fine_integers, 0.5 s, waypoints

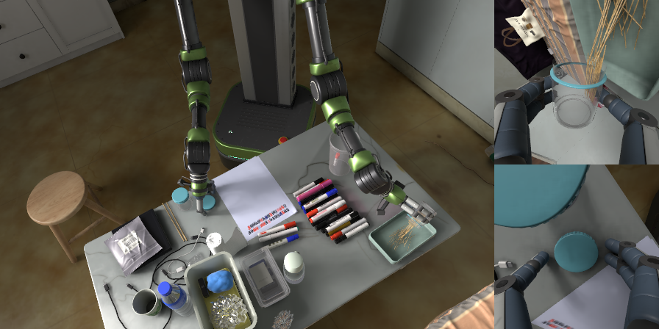R 622 -42 16, -1 0 -100, -100 -9 1, 77, tips 0 -48 145, 12 47 147, -12 47 147. L 537 692 89, 24 88 -41, -65 -17 -74, 47, tips 0 32 144, 12 -31 146, -12 -33 146. Camera 1139 417 1176, -51 -25 -82, -29 95 -12
62201,-4207,1624,23154,-21143,-27,7739,0,-4783,14528,1152,4665,14655,-1151,4669,14651,53666,69230,8928,-18070,8508,2318,4718,0,3210,14422,1151,-3140,14579,-1151,-3297,14597

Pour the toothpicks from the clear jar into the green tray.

62174,-4239,1547,23161,-21248,-108,7752,0,-4846,14591,1151,4761,14656,-1152,4768,14651,54154,69187,10212,-16868,11043,4113,3227,0,461,13594,1151,-693,13812,-1152,-960,13967
